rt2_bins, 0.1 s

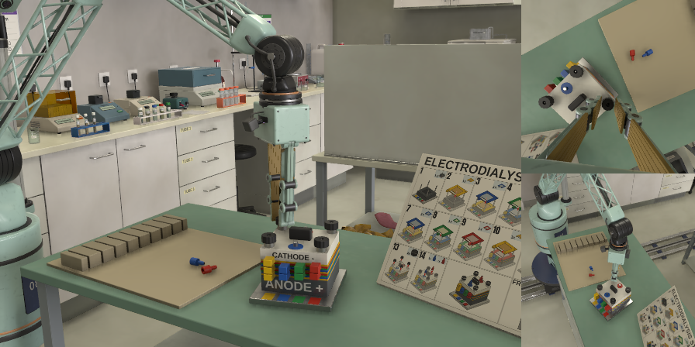R 844 -183 997, -1 0 -100, -51 86 0, 35. Base. Camera 1005 -1465 1397, -15 96 -23, 99 15 -3

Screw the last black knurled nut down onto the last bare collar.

0 128 128 128 128 128 158 205 128 128 128
